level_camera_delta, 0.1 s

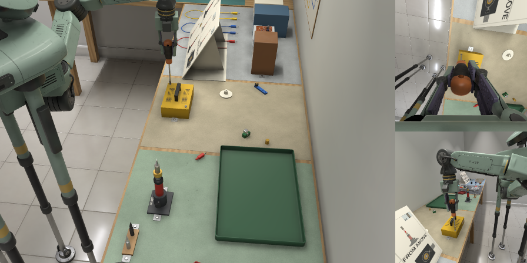R -111 822 1372, 0 100 -1, 100 0 4, 30. Base. Camera 1038, 0 67 74, 100 0 0

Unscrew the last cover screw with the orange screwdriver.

R500504500501438500470 B500500500
